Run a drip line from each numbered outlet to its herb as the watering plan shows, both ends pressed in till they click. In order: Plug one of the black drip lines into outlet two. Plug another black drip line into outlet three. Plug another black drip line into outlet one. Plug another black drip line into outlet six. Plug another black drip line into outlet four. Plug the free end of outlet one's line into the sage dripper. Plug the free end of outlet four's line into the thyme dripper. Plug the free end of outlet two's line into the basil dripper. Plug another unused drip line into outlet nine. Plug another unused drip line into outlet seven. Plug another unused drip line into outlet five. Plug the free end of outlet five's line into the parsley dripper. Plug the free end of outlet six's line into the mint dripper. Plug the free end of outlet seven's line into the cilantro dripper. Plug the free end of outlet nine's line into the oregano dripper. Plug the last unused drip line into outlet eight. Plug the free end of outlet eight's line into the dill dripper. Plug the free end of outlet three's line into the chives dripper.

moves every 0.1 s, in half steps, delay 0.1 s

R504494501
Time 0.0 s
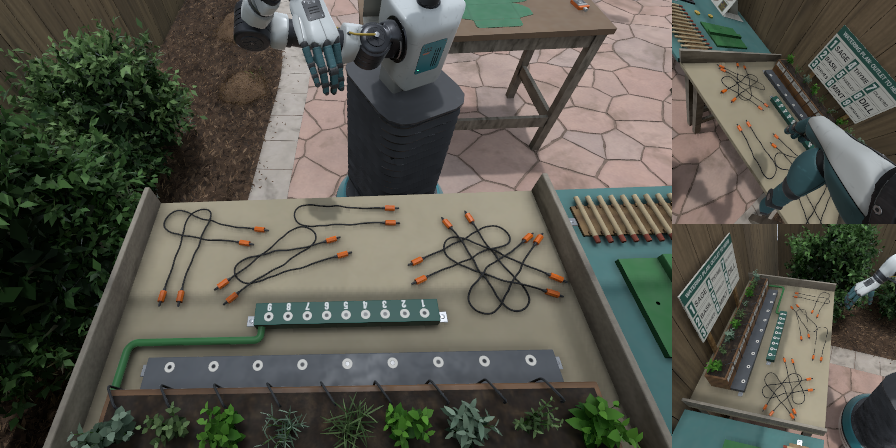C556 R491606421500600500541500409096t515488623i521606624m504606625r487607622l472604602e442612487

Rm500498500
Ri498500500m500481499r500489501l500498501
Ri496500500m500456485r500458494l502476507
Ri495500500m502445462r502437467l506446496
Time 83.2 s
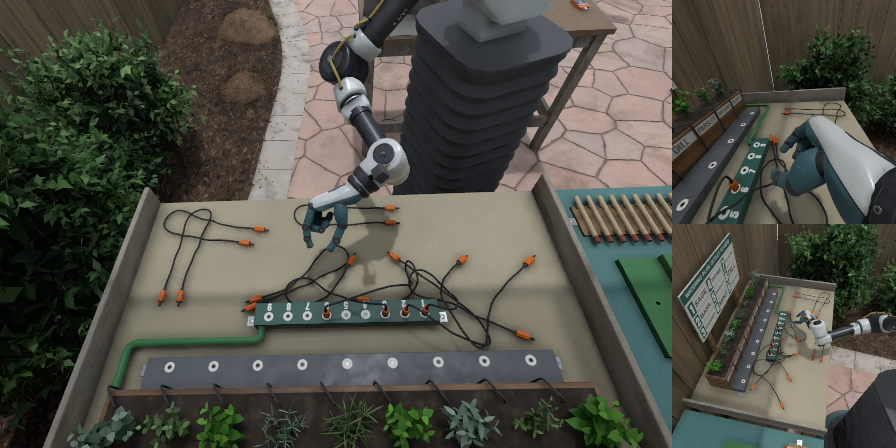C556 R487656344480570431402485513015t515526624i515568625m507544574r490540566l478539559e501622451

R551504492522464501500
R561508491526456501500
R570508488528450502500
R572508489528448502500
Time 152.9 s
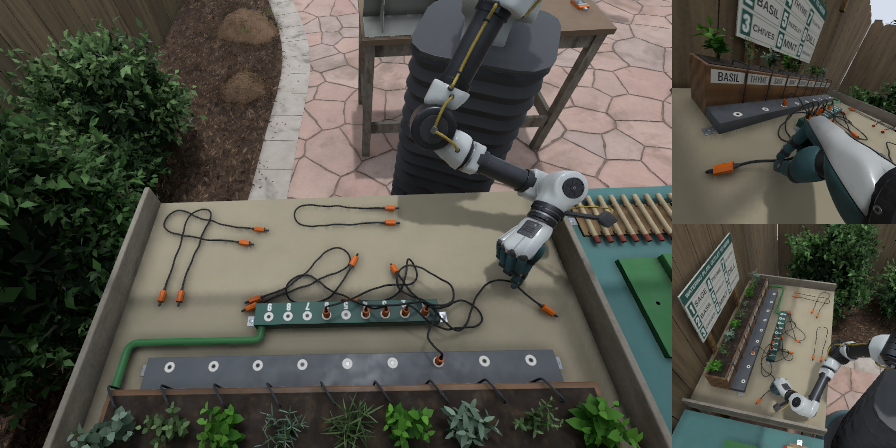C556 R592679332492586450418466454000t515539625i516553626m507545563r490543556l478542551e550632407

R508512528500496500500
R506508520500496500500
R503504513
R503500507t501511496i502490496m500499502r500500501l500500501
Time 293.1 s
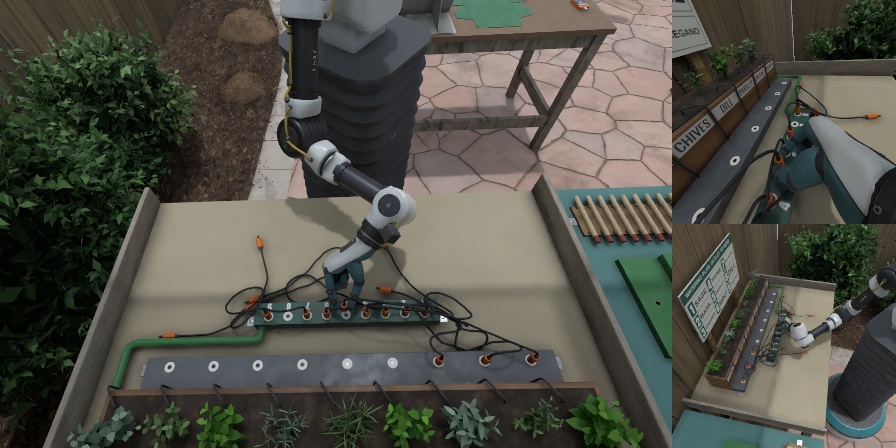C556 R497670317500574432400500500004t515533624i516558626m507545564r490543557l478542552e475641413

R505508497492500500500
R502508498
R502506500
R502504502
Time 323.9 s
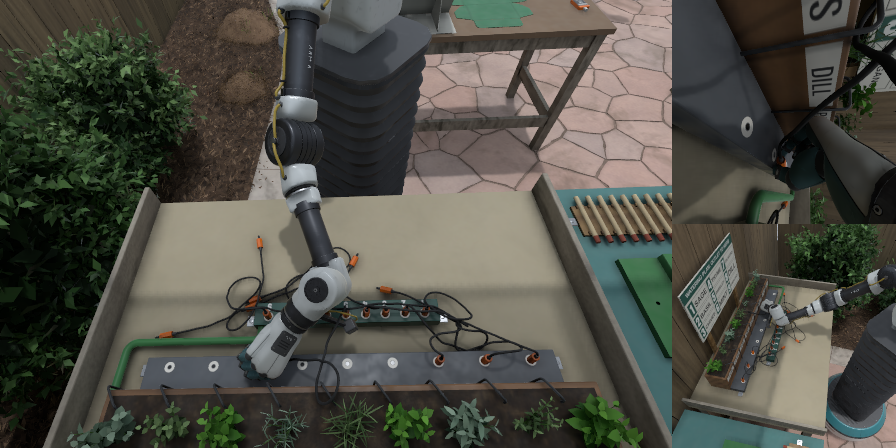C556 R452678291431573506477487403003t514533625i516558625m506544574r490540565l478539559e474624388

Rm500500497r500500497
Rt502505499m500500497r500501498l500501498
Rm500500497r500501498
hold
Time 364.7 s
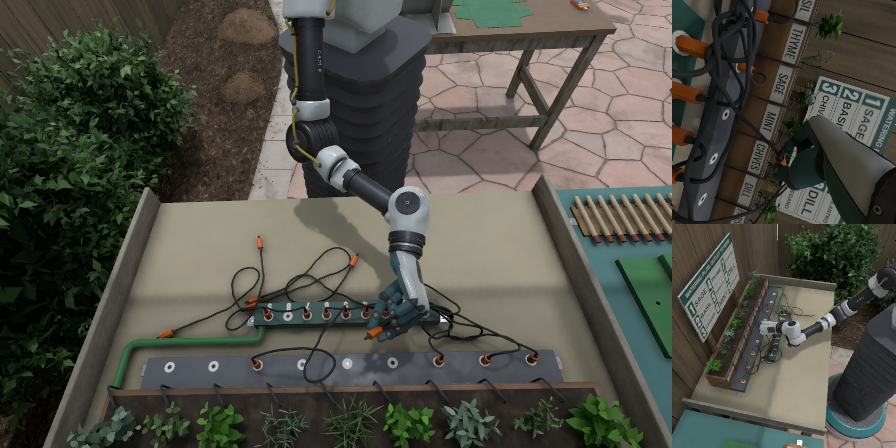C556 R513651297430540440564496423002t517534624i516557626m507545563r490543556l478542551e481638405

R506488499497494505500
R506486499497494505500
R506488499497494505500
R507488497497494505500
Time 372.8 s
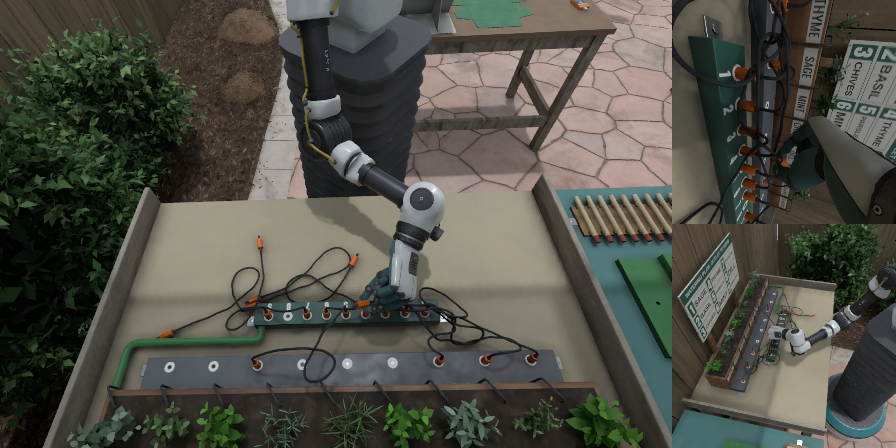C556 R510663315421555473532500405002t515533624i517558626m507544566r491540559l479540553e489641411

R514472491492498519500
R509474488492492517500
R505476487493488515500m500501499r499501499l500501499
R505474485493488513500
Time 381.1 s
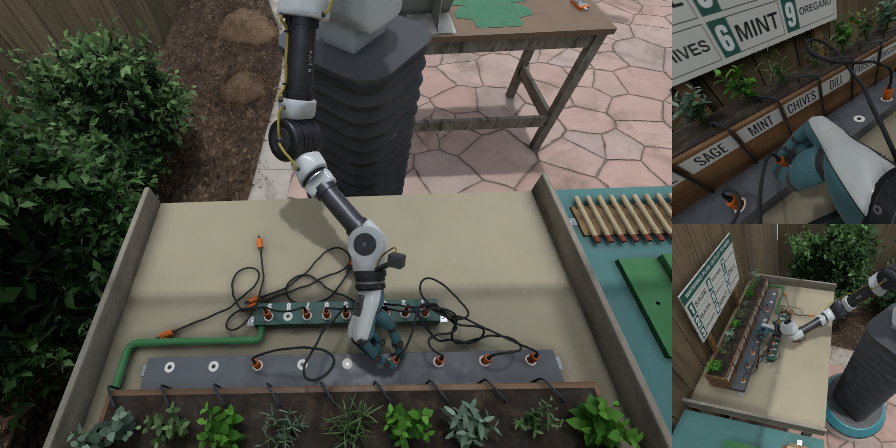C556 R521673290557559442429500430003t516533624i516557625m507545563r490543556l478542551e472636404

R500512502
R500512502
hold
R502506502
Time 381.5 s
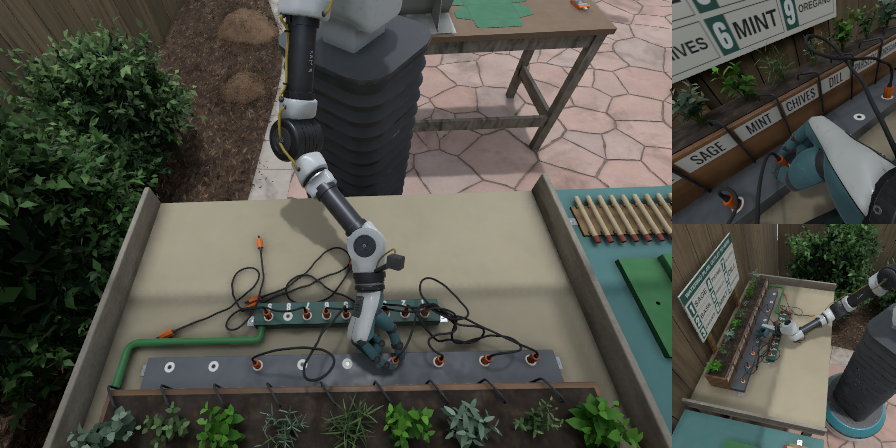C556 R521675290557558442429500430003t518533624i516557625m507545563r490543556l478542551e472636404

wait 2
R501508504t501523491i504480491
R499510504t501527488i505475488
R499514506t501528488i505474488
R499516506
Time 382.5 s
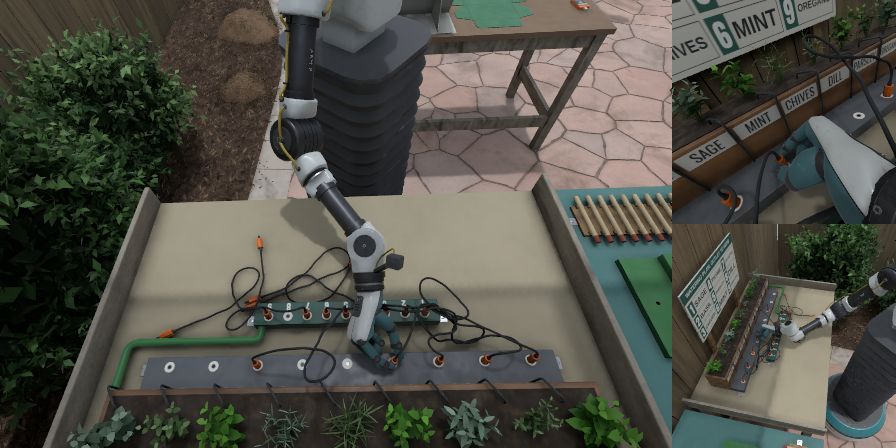C556 R521675291557558442429499430002t518534624i516557625m507545563r490543556l478542551e473636405

hold
hold
Rt499526489i505473487
hold
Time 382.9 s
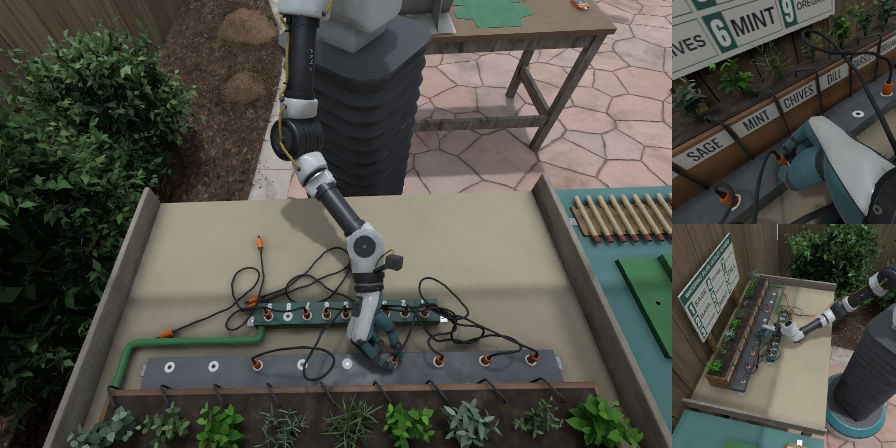C556 R520676291557558442429500430001t518535624i516558626m507545563r490543556l478542551e473636405

hold
R499518504
R499514504t499515495i503484494
R500508502t500501500i500498500
R502502502t500498500i500502500
R502496500t500496500i499504500
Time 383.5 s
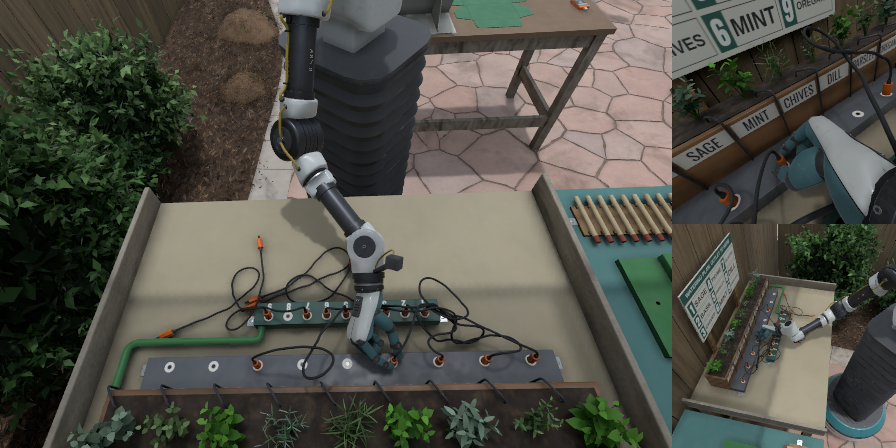C556 R520677291557558442429500430003t518533624i516559626m507545563r490543556l478542551e473636405

R499488504t499492500i499509499m500500502r500499502l500499501
R491482512t498491500i499510499m500498504r500499504l500498504
R485474521t498496500i500506500m499499508l501498506
R480460528i500502500m499500505r500499506l500500504
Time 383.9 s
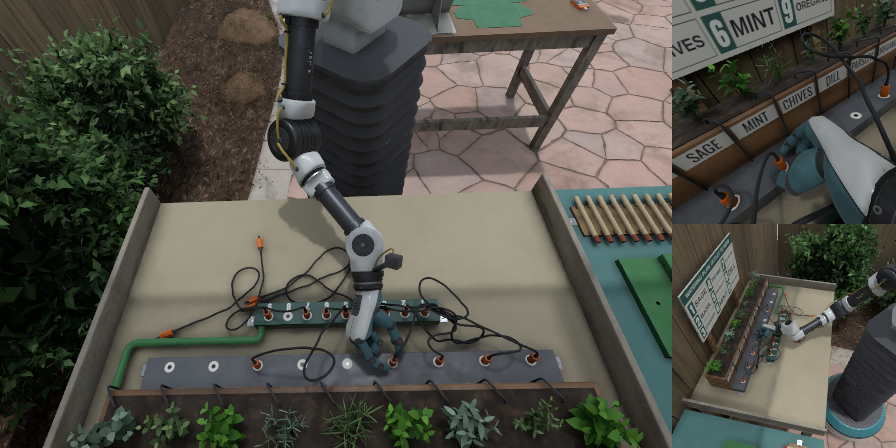C556 R519675292557559442429500430016t517525624i515568625m507544566r490542558l478540553e471636405

R475440530498500500500t499501500m500500503l500500502
R475416530m500500502r500500503l500500502
R480408524498496502500m500500502r500500502
R490420520501490506500m500500502r500500502l500500502
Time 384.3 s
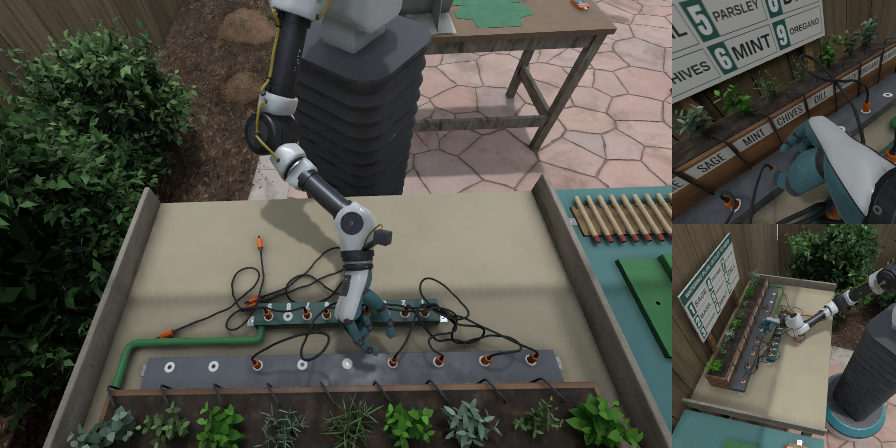C556 R514662297557558442429500430015t516525624i515569625m506544571r490541563l478540557e459633407

R495444515502484511500m500500502
R500474510502482511500m500500502r500499502l500500501
R503496507502486509500m500500502
hold
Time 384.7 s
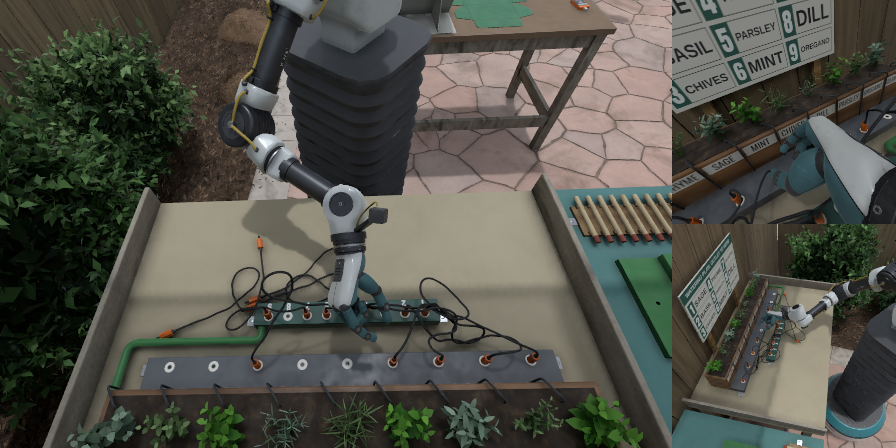C556 R513654300559562448436496423015t516526624i515569625m506543573r490540566l478540558e447625403

Rl501499501
R502496502500498500500
hold
hold
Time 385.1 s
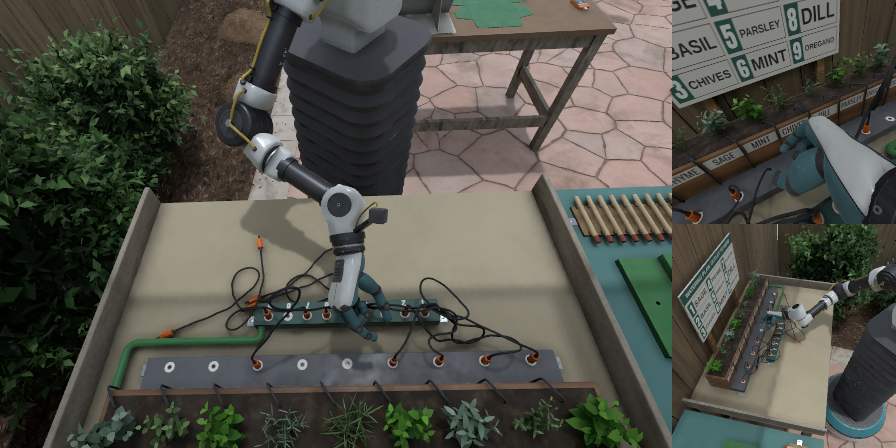C556 R513654300559563450438496421015t516526624i515569625m506543574r490540566l479539559e446624403

hold
hold
R502498500
hold
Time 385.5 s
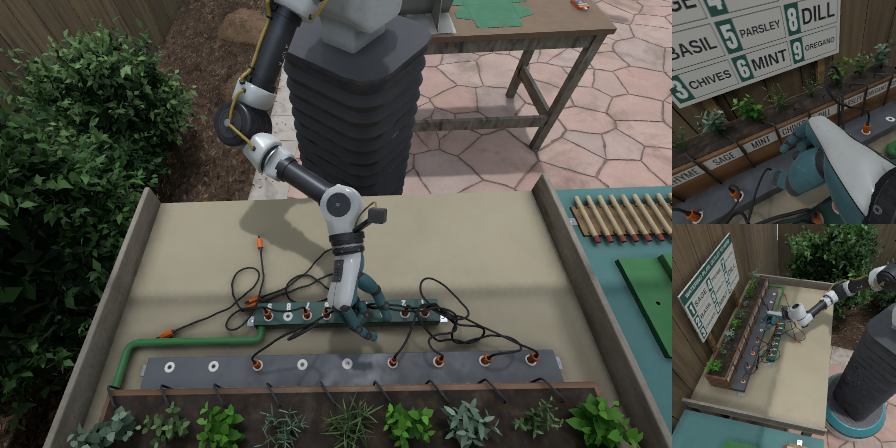C556 R513654300559563450438496421015t516526624i515569625m506543574r490540566l479539560e445624403

R504498501
hold
R502498500
hold
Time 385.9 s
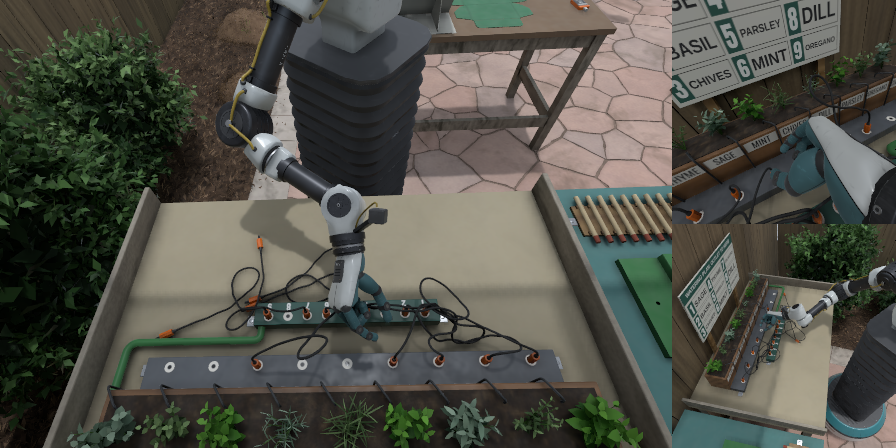C556 R513654300559563450438496421015t516526624i515569625m506543574r490540566l479539560e446624403

hold
B498499500
B495496500
B491492500
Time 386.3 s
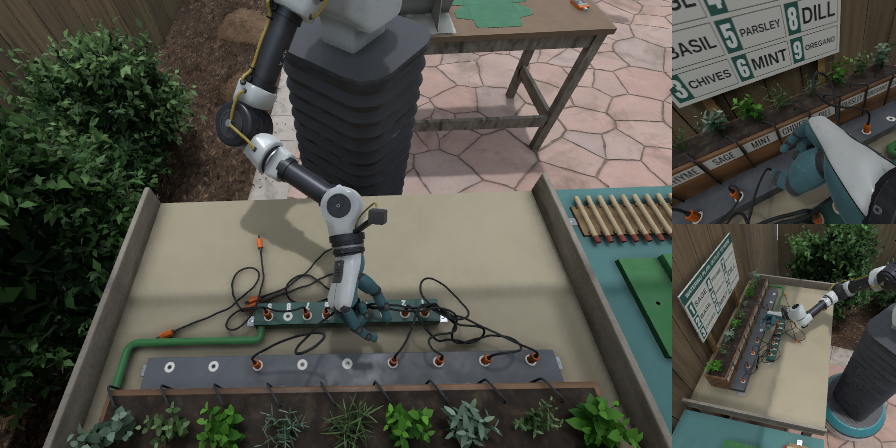C556 R513654300559563450438496421015t516526624i515569625m506543574r490540566l479539560e446624403

B487489500
B484487501
B480484501
B477481500
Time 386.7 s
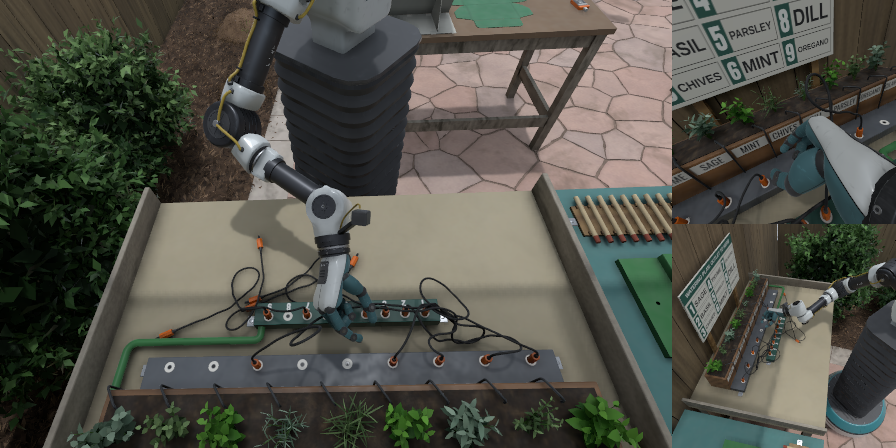C556 R505654300559563450438496421015t516526624i515569625m506543574r490540566l479539560e439624403

B474478500
B472476501
B469475501
B467474500
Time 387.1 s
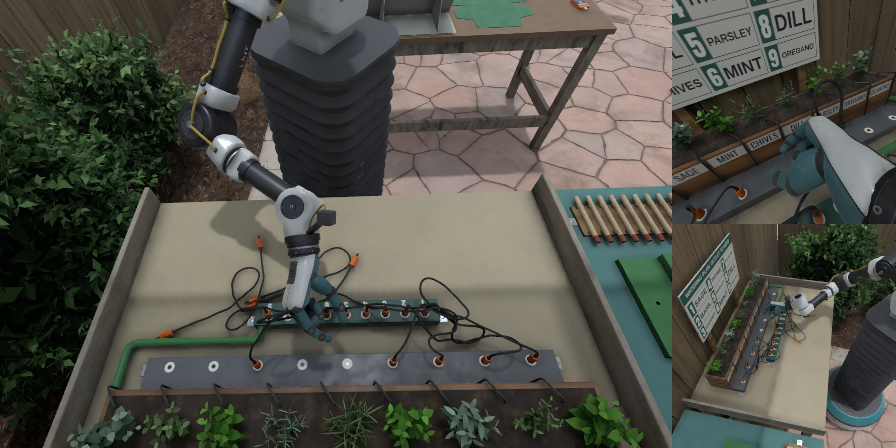C556 R491654300559563450439496421015t516526624i515569625m506543574r490540566l479539559e425624403

B466472500
B465471501
B465471501
B465471501
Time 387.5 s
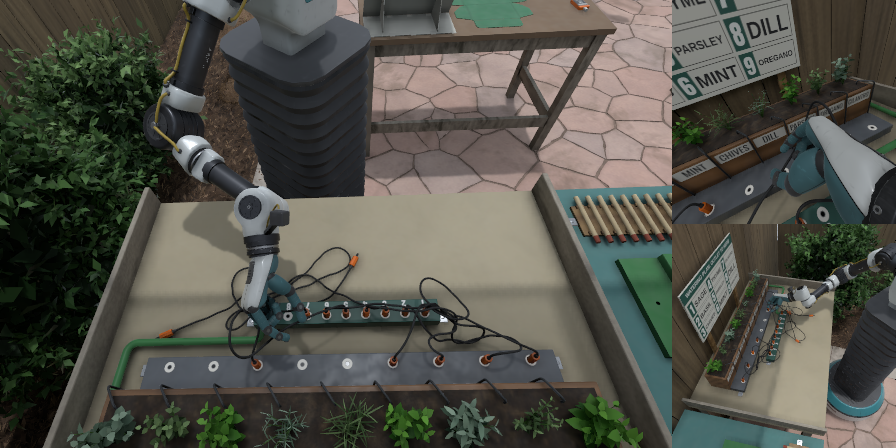C556 R472654301559563450439496421015t516526624i515569625m506543574r490540566l479539559e406624403

B465471501
Rt500503500i500497500 B466472501
Rt500507499i501493499m500500498r500501498l500500498 B468473501
Rt500501500i500498500m500500501r500500499l500501500 B469475500
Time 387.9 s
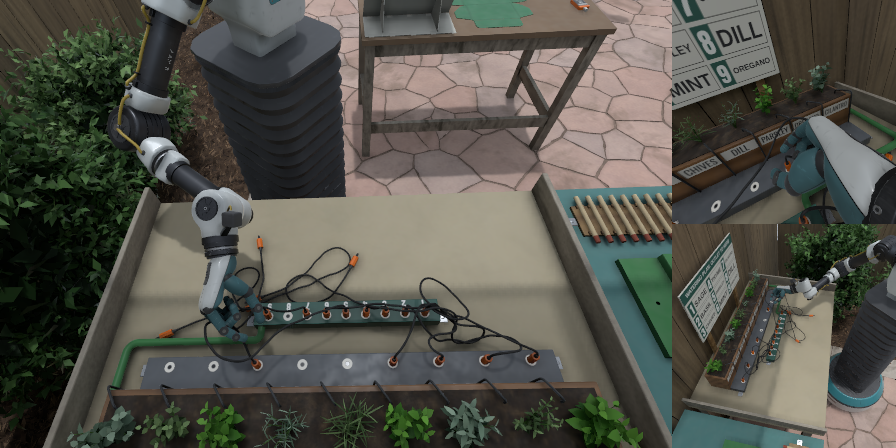C556 R453654301560563451439496421013t516527624i515567625m506543574r490540566l479539559e387624403

Rt499498500i499502500m500500501l500500501 B471476500
Rr500500501l500500501 B473478501
B476480501
Ri500501500 B479483500
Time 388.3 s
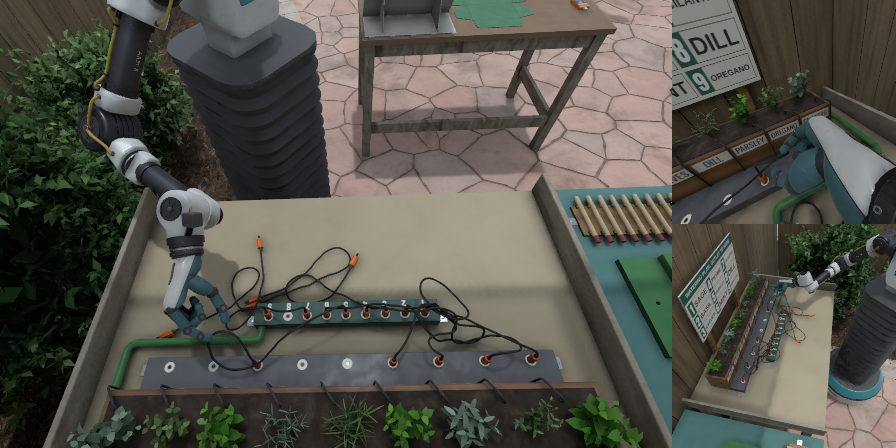C556 R437654301560563451439496421014t515527624i515567625m507543574r490540566l479539560e371624403

B483486500
B486489501
B491492501
B494495500
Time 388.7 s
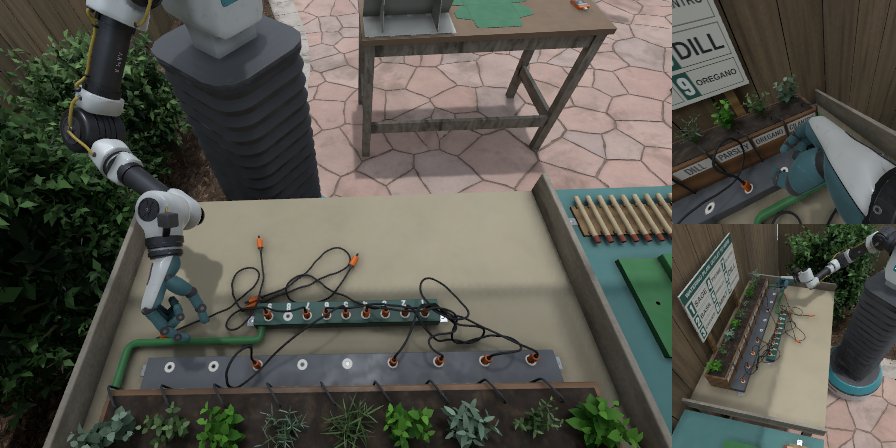C556 R428654301560563451439496421014t515526624i515568625m507543574r490540566l479539560e361624403

hold
hold
hold
hold
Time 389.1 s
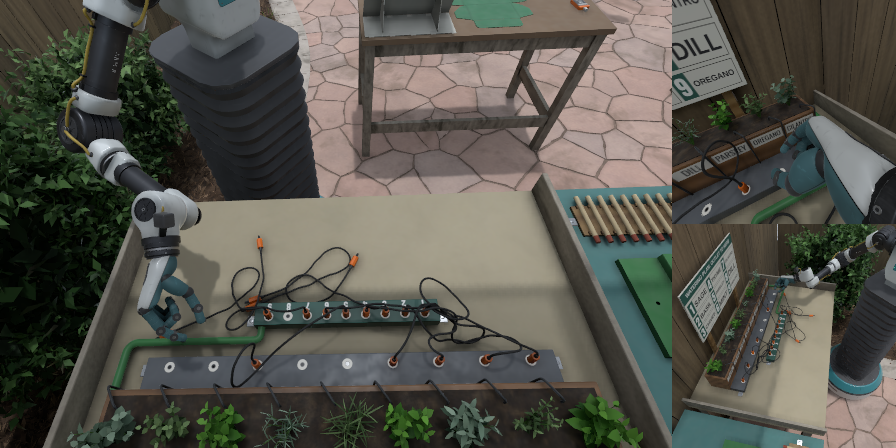C556 R427654301560563451439496421014t515526624i515568625m507543574r490540566l479539560e359624403

hold
hold
hold
hold
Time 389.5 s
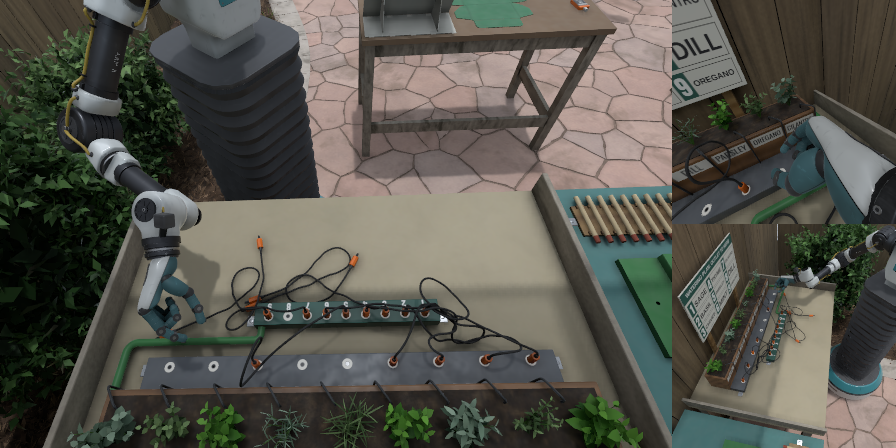C556 R427654301560563451439496421014t515526624i515568625m507543574r490540566l479539560e359624403

hold
hold
hold
hold
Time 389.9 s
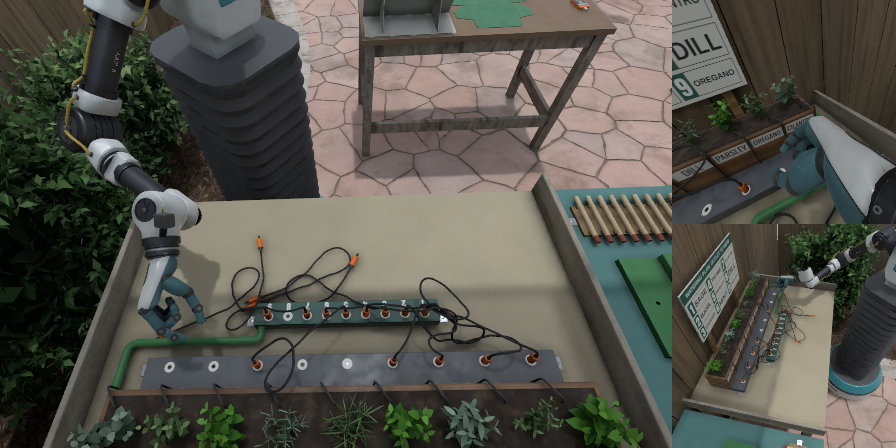C556 R427654301560563451439496421014t515526624i515568625m507543574r490540566l479539560e359624403

hold
R507498506502494502500
R512498511505488507500
R517498516507480514500
R522498521509474516500
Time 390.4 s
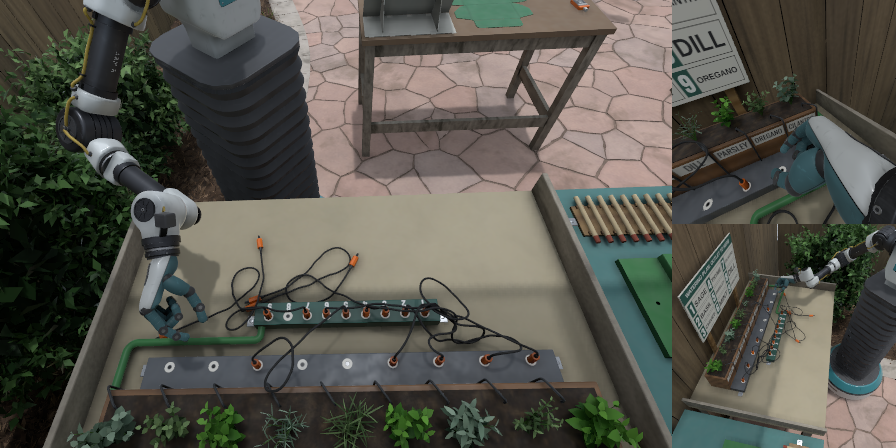C556 R428654302560565454442496418014t515526624i515568625m507543574r490540566l479539560e358624403

R527498526510466521500
R532498531511460523500
R535500538513454525500
R536502540513450525500
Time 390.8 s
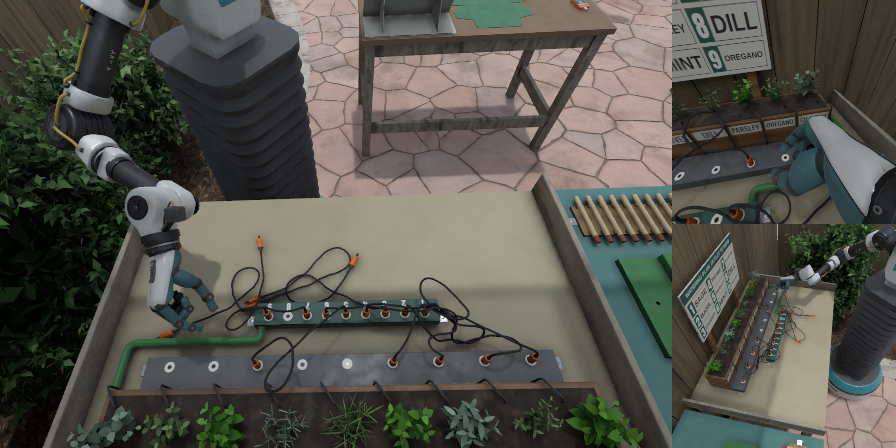C556 R433655307559576472462495408014t515526624i515568625m507543574r490540566l479539560e356620400

R536500542513448525500
R534500542511448525500
R532500544510446522500
R531502547510444521500
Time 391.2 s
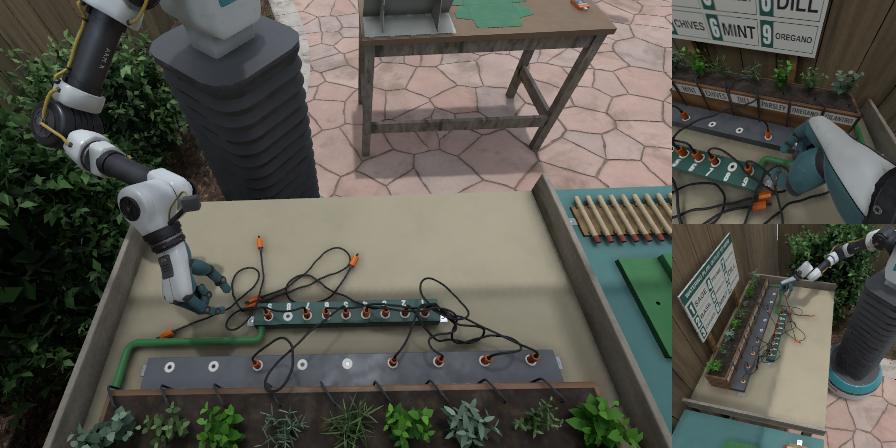C556 R439656316550586498496500400014t515526624i515568625m507543574r490540566l479539560e355615396

R529500547511444517500
R526500549511444515500
R522502550510444512500
R520506551508444510500
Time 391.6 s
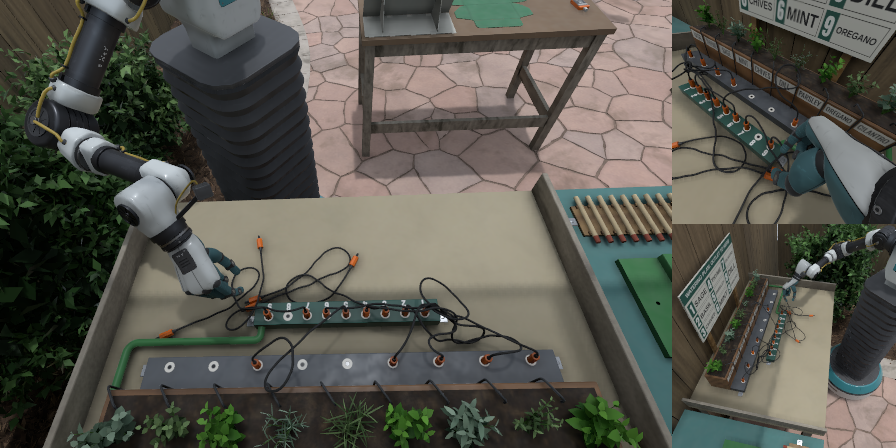C556 R444657326536591521534508406014t515526624i515568625m507543574r490540566l479539560e356613392

R517510553509442508500
R515512552509442506500
R513514552510442502500
R510514551511442498500
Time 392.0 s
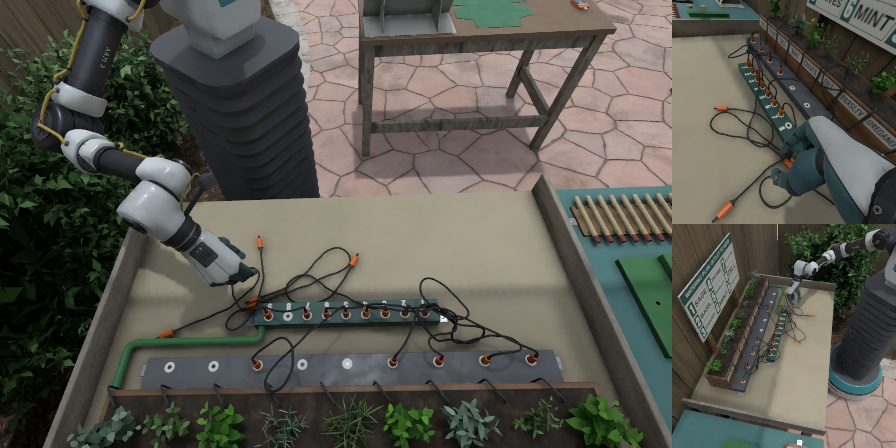C556 R447660337518591537566516427014t515526624i515568625m507543574r490540566l479539560e360614390

R506518548509442496500
R506520548509442494500
R504522550510444492500
R502524549510444490500
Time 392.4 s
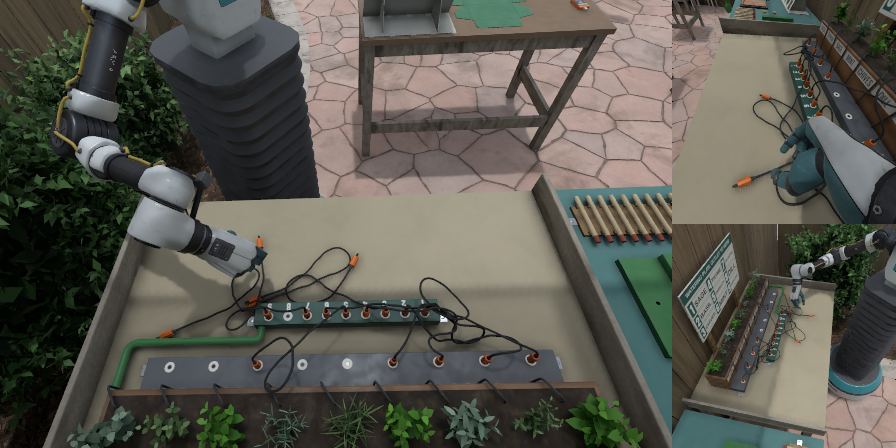C556 R448664348503588547590518460014t515526624i515568625m507543574r490540566l479539560e367618390

R498528547511444486500
R499530545512446484500
R496528540512450484500
R496526536509456486500
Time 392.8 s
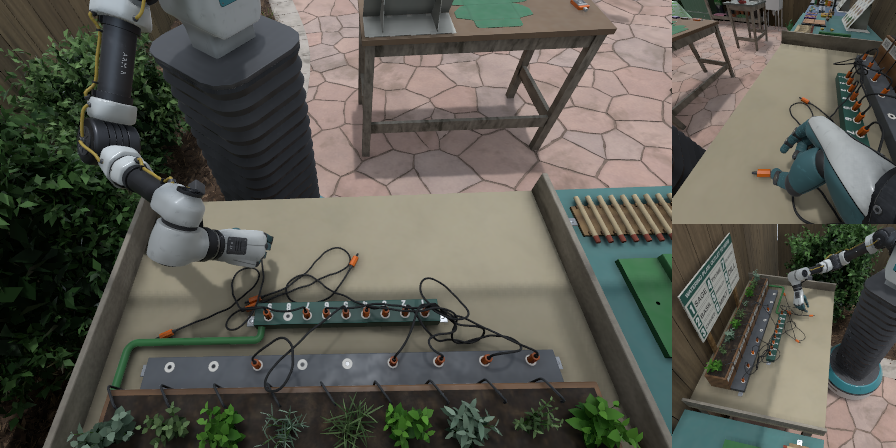C556 R447670357492584553599511498014t515526624i515568625m507543574r490540566l479539560e376624391

R496528528509468488500
R498534520506478491500
R498534512503488497500
R501528506
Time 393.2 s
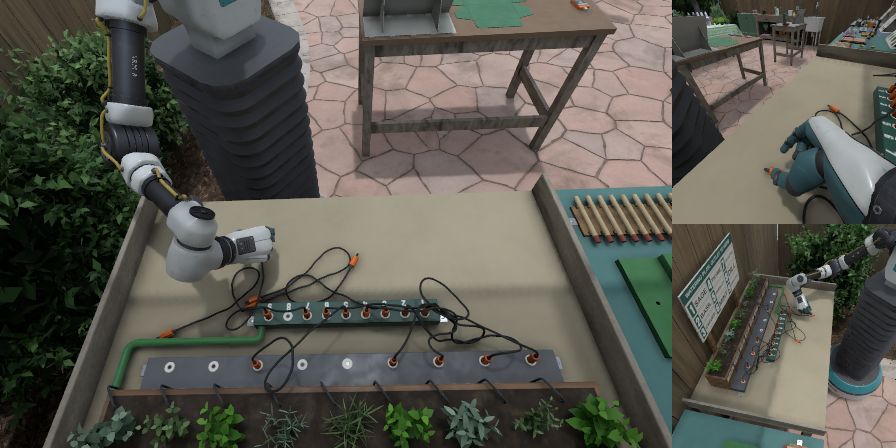C556 R446676363486582556597501523014t515526624i515568625m507543574r490540566l479539560e384627392

R500514502
hold
hold
hold
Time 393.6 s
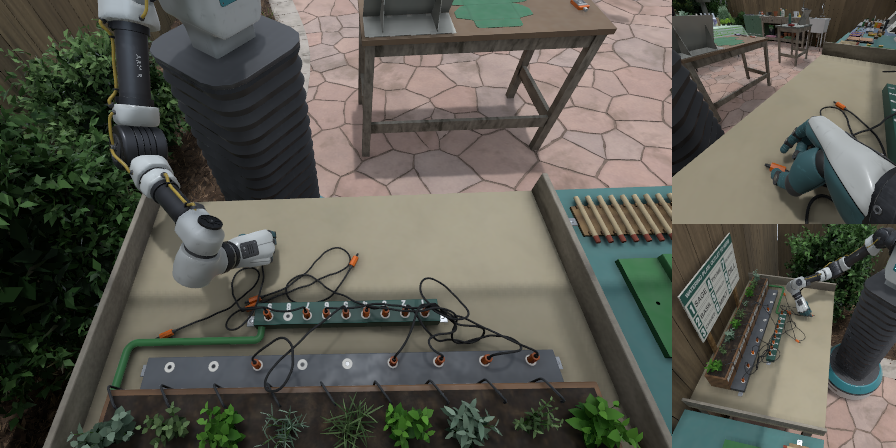C556 R446680363485582556597501525014t515526624i515568625m507543574r490540566l479539560e387629393

hold
hold
R500496502
hold
R500496502
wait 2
R500506502
R500514500
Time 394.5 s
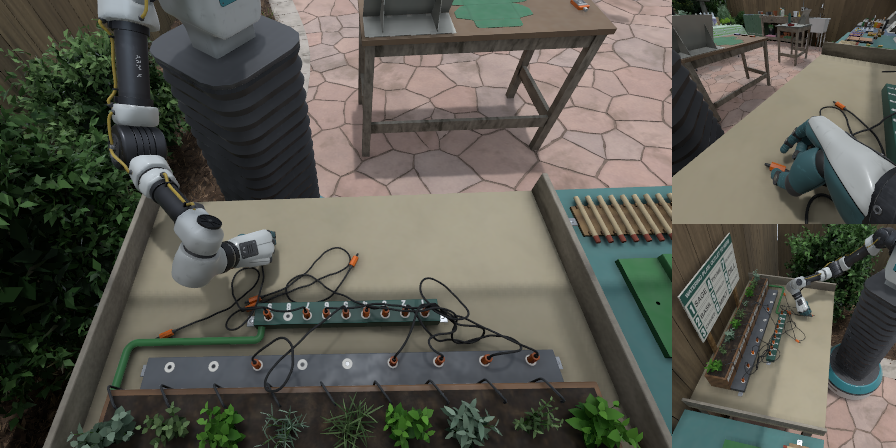C556 R445680363485582555597501525014t515526624i515568625m507543574r490540566l479539560e387629393

R500522500500498500500
R498522500t500504500i500496500
R498520500
R500512500i500496500
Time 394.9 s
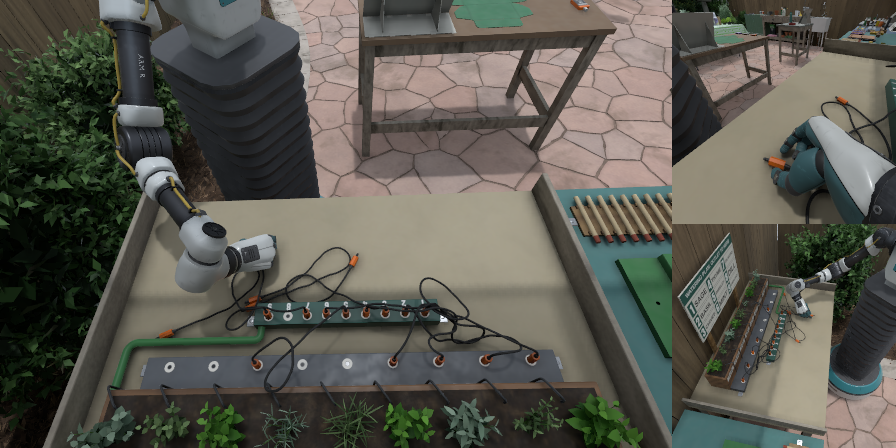C556 R445685363484582556597501526012t515528624i515566625m507543574r490540566l479539560e389629393

R502504500t500503500i500496500
R500504502t499503500i500496500
Rt499504500i500496500
Rt499504500i500495500
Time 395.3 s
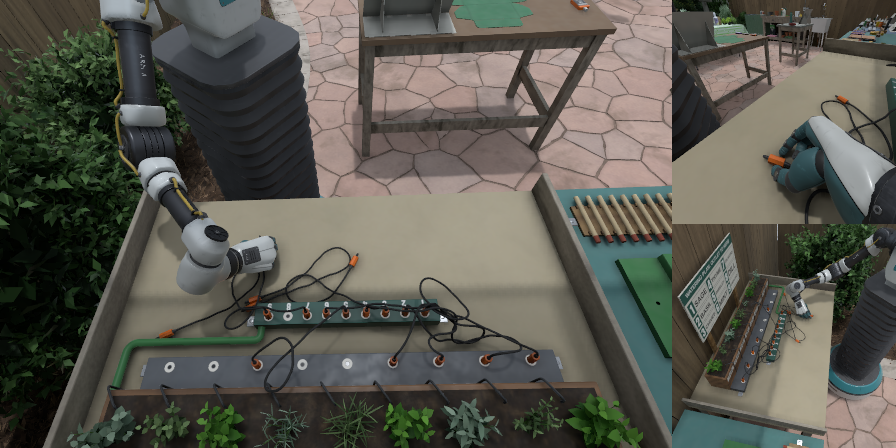C556 R446686362485582555597500526007t516531624i516563626m507543574r490540566l479539560e391629393

Rt499504500i500494500
Rt499504500i500494500
R495504503t499500500i500495499
Rt500504498i501493497m500500499r500500499
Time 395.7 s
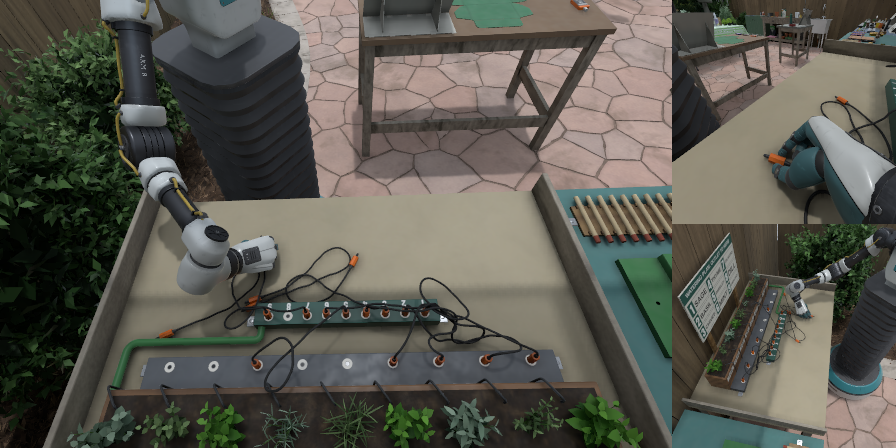C556 R446685362485582556597500526003t516533625i516560627m507543574r490540566l479539560e391629393

Rt500509497i501489496m500500497r500500497l500500497
R495498505t500513496i502486495l501500497
R496486509500502500500t500515496i502485495m500500497r500500497
R495474515498502500500t501515495m500500497r500500497l501501498
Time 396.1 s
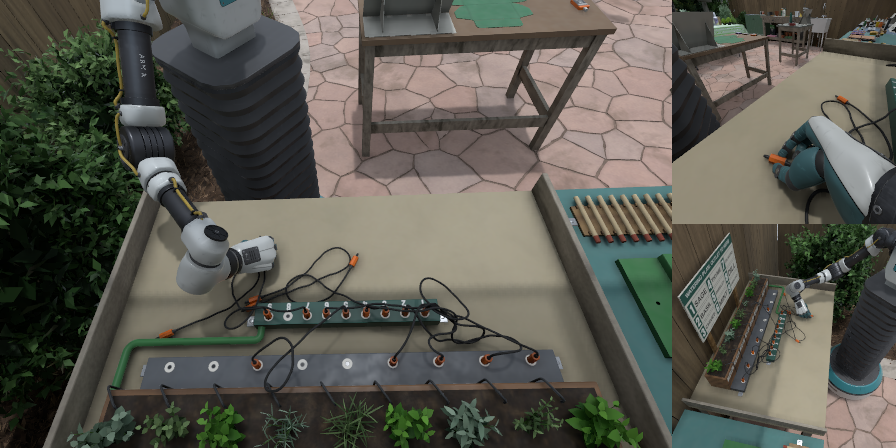C556 R445686363485582556597501526002t515534624i516558626m507544572r491540563l479539557e391629393

R492466521492500498500t502510497i502490497m500500497l500500498
R488468526490496498500t501506498i501493498m500500497r499500497l500500498
R486468530489496496500m500500497r499500497l500500498
R481470531491494496500m500500497l500501498
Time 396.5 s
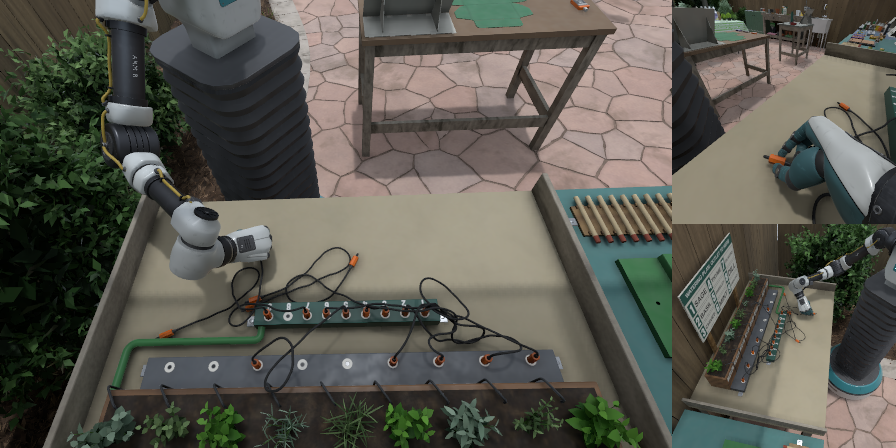C556 R443680366486585551596500526002t515534624i516559626m507544568r490540560l479540555e382629395

R474474533491492496500t501507498i501493498m500500497r500501498
R470478537491490496500
R468480536490488498500
R467480538492488498500r500502499l500501499
